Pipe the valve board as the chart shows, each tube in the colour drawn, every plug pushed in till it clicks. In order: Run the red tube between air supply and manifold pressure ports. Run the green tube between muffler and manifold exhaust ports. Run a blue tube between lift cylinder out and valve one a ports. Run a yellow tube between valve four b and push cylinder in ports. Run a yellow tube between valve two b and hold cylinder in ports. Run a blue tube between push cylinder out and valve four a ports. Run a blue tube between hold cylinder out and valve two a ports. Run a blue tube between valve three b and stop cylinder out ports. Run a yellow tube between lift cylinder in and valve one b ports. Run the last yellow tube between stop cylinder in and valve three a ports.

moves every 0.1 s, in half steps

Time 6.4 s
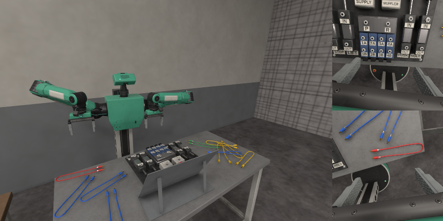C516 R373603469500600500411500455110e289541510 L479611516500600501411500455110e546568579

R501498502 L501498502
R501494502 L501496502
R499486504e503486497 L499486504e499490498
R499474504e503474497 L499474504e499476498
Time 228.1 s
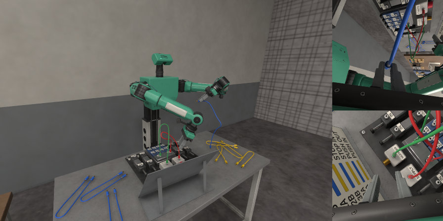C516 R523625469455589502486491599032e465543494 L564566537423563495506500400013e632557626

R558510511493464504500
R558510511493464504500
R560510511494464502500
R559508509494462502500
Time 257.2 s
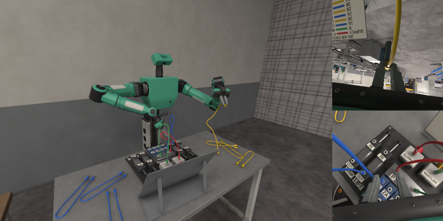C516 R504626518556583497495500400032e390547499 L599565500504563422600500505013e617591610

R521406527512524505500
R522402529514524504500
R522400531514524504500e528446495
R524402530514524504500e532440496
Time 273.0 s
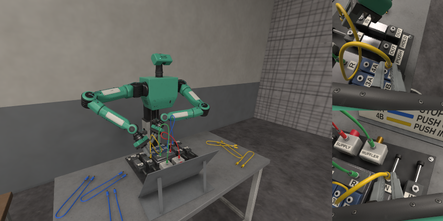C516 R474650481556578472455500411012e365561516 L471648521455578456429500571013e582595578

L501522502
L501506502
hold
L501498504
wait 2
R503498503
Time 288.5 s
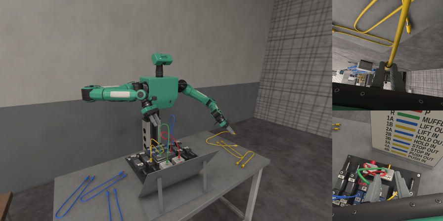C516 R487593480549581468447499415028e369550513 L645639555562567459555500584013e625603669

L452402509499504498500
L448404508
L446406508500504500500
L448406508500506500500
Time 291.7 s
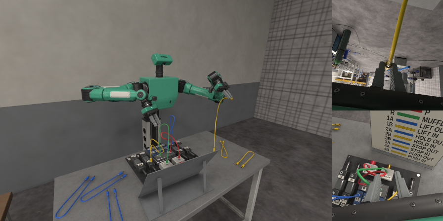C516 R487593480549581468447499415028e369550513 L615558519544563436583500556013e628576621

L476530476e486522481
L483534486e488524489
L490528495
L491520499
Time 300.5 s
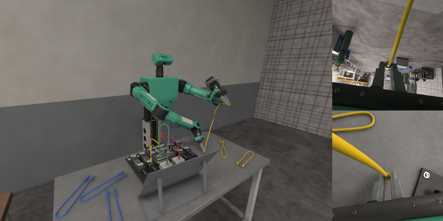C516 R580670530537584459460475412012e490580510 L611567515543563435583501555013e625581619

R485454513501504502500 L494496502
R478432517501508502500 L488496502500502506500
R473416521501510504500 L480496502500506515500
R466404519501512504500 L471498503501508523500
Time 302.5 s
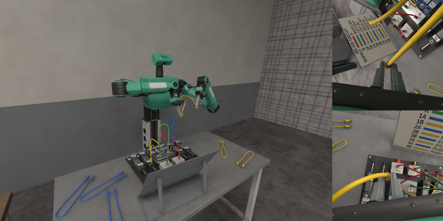C516 R526586510530589465437491423012e428537491 L553574522473578444527562574013e611595604

R417480436503506495500 L404516513510480531500
R414492441503504495500 L404518513509480529500
R413502441 L404518515511478528500
R412512446501502496500 L404520515511476528500
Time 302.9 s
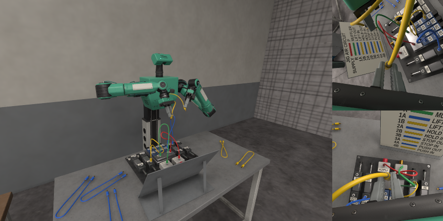C516 R507585496533588466436494424012e402541495 L532578524465576445501559581013e600603597

R414522447500502494500 L404522515510476526500e435546474
R416532451498502494500 L405524517510476524500
R419542454497502497500 L407528517510476524500
R424550457496502495500 L411532517510474524500
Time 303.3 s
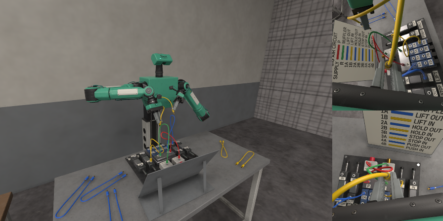C516 R488593485536586464434496425012e379549506 L512584527462573444475551583013e586612592

R427558460498500494500 L414538519512474524500
R427562462498500494500 L416546520513472523500
R427564462498500494500 L422554520513472521500e425554515
R432566465496500493500 L435562518513472521500
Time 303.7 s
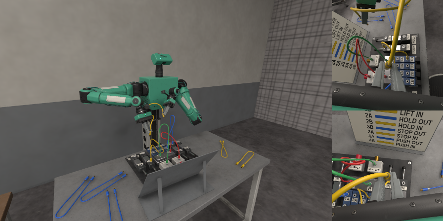C516 R472608476540584463434498424012e363554518 L494595530462573443451537579013e570622593

R438572469496500493500 L450572516515472521500
R449582478496498493500 L468582512516472518500
R462592487496496493500 L484590509516474518500
R476598497495496491500 L497598505518474517500
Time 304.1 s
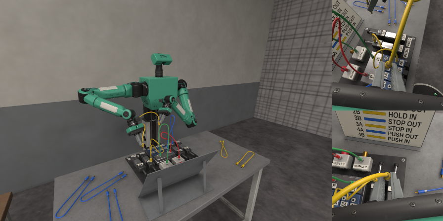C516 R462627471545580461436499423012e356556526 L487614532464575444431519570013e561634604

R484598503495496491500 L504604505517472516500
R491594505 L504604505517472516500
R495586506499498498500 L504604505515474514500
R499568504 L503596503510482512500
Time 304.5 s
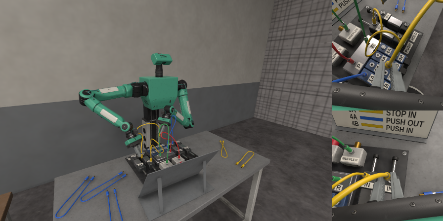C516 R460647471549578461438500422012e358559524 L488637532466577447418503557013e557644619

R501546504 L503588503506490506500
R501522504e510502486 L503566503
L501546504
L501522504
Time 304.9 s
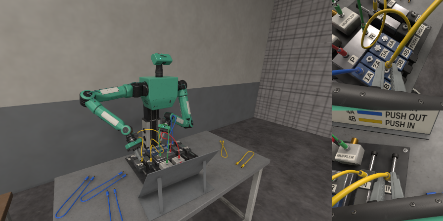C516 R461651471549578461438500422012e360560522 L488650532466578447416500554013e558647628

R499498504500500500500
hold
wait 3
L499498503
R504496505
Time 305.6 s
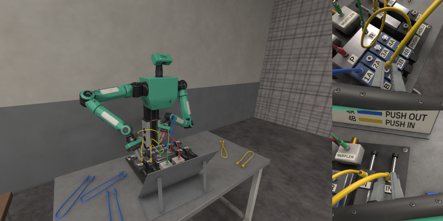C516 R460651471549578461438500422012e360560522 L488651532466578447416500554013e558647628

hold
hold
hold
R498508501 L499512504
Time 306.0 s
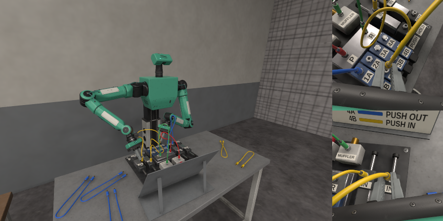C516 R461651472549578461438500422012e360560522 L488651532466578447416500554013e558647628

R496516499 L500524506501500502500
R497516499 L500524506
R500512500 L501518504
R501512502 L501514504
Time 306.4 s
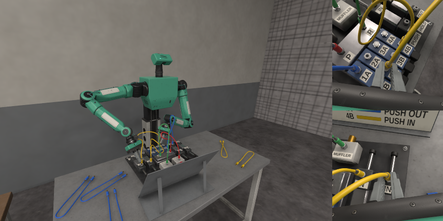C516 R460655471549578461438500422012e361561521 L488656533465578448416499554013e558648631

R501512504 L501512504
L501510502
hold
hold
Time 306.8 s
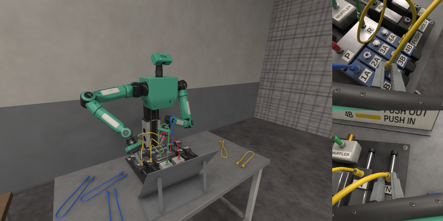C516 R460656471549578461438500422012e362562520 L488657533465578447416499554013e558648632

hold
R501504504 L501504502
R501510504 L501510502
R501514504 L501514502
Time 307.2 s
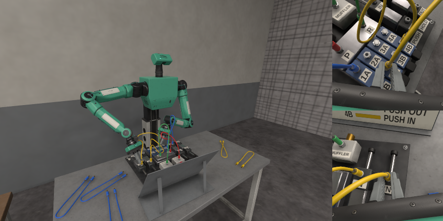C516 R460657471549578460438500422012e362562520 L488658533465577447416500554013e558648632

R501516504 L501518502
R501518504 L501520502
R501520504 L501522502
R501514504 L501516502504500499500
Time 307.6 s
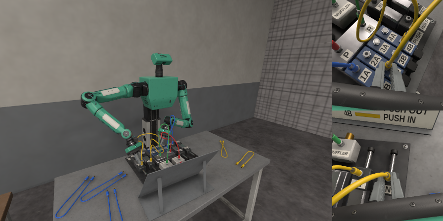C516 R460658471550577460438500422012e362563519 L488659533465577446416500554013e558649633

R501514504503500501500
hold
hold
R501508504 L501508502
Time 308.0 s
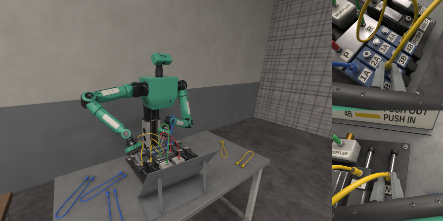C516 R460658471550577460438500422012e362563520 L488659533465577446416500554013e558649633

R501504504 L501504502
R501500504 L501500502
R501496504 L501496502
hold
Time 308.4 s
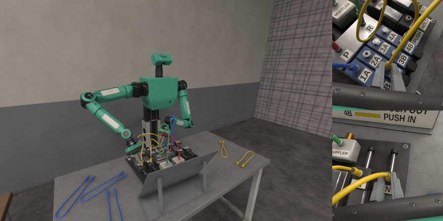C516 R460658471549578461438500422012e362563520 L488659533465578448416499554013e558649632

hold
R501494504
hold
hold
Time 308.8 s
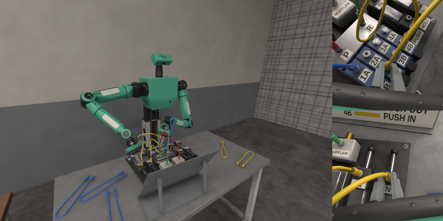C516 R460658471549578461438500422012e362562520 L488659533465578448416499554013e558649632

R501494504500500500515 L501496502500500500515
hold
hold
hold
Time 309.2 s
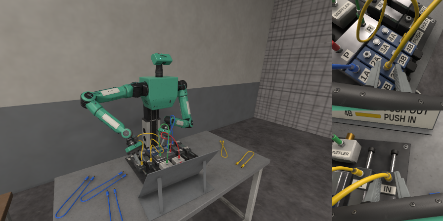C516 R460657471549578461438500422027e362562520 L488659533465578448416499554028e558648632

hold
hold
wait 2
Le512496492
Le544482472
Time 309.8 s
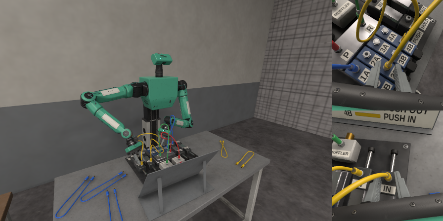C516 R460658471549578461438500422027e362562520 L488659533465578448416499554028e559648631

L499498503e568468456
Le572458450
Le567454447
Le565450446
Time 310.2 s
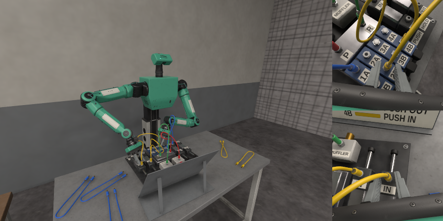C516 R460658471549578461438500422027e362562520 L488659533466578448416499554028e573640622

Le559446446
L499496504e554442445
Le548438445
Le543436445
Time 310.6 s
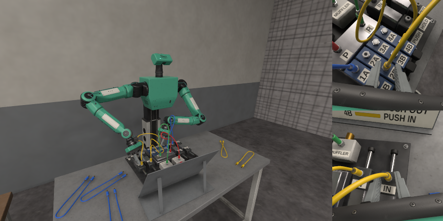C516 R460658471549578461438500422027e362562520 L488659533466578448416499554028e585628610

Le537432444
L499500504e533430444
Le523438453
hold
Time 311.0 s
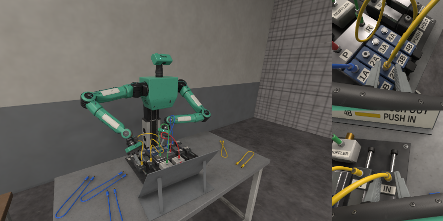C516 R460658471549578461438500422027e362562520 L488659533466578448416499554028e591614599

L501498502
hold
hold
hold
R497494505 L508482512
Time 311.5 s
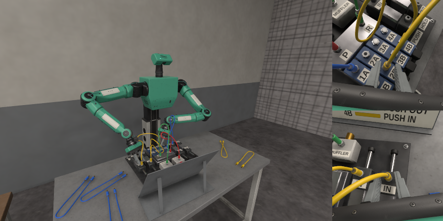C516 R460658471549578461438500422027e362562520 L488659533466578448416499554028e592613599

R492488509 L513466523
R489482512 L518446530e528474502
R490478514 L518428532e528466495
R488474514 L513412521e522458483
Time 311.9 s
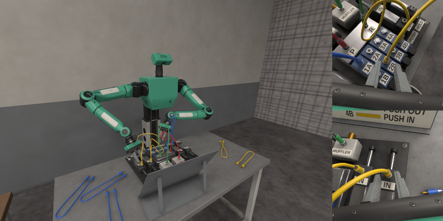C516 R458655473549578461438500422027e359560522 L491648538466578448416499554028e597609599

R485470513 L505404509e512454471
R485464513 L499400503e506448465
R487462512 L499400503
R495458510 L501398504
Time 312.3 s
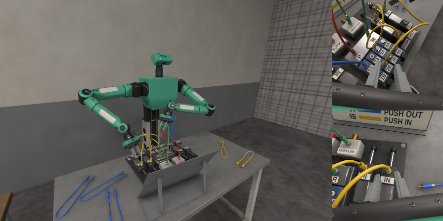C516 R455648475549578461438500422027e354558528 L492627539466578448416499554028e599598592

R498458507 L501398504
R499462504 L503400503
R500466500 L501402504e498436467
R497474499 L501408502
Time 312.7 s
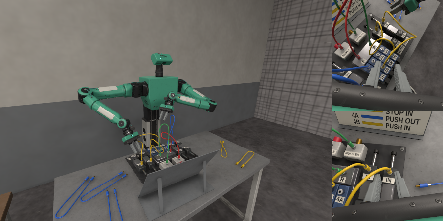C516 R455640475549578461438500422027e352556532 L492605539466578448416499554028e599586586

R493482498500498500500 L501420504
R491486499 L511444503501500497500
R493488498 L520468504
L518486503
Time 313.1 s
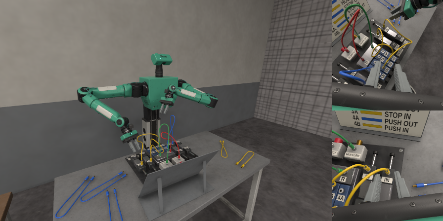C516 R453637474549578462438500421027e350555534 L494593539467579449416499554028e599577583

hold
hold
R499498503
hold
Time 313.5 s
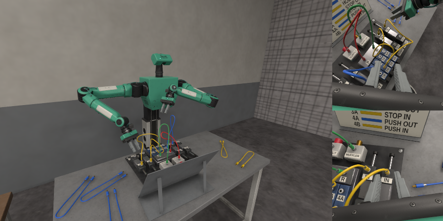C516 R453637474549578462438500421027e350555534 L495592539467579449416499554028e600577584

hold
B500499500
B500494500
B500488500
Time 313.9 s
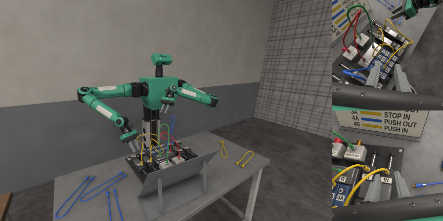C516 R452636474549578462438500421027e349555533 L495592539466579448416499554028e599577583

B500482500
B500476500
B500469499
B500464499
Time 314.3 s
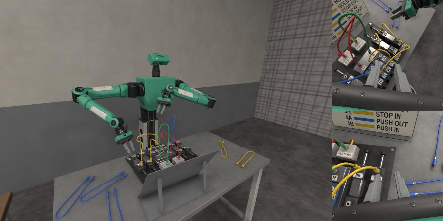C516 R443637468549578462438500421027e341555528 L486592533466579449416499554028e591577577

B500459500
B500454500
B500449499
B500446499
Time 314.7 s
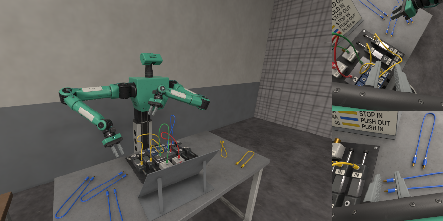C516 R427637457549578462438500422027e324555517 L470592522466579449416499554028e574577566

B500442499
B500438499
B500436499
B500434499
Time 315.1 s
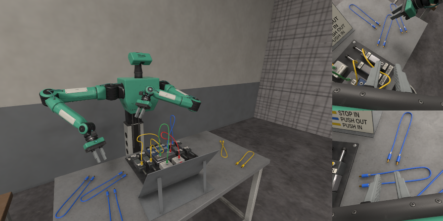C516 R405637443549578461438500422027e302555503 L447592507466579449416499554028e552577551

B500433499
B500432499
B500432499
B500432499
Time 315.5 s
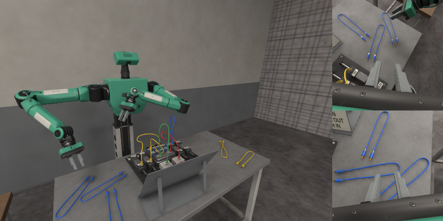C516 R380637427549578461438500422027e278555487 L423592491466579449416499555028e528577535

B500433499
B500435499
B500437499
B500440499
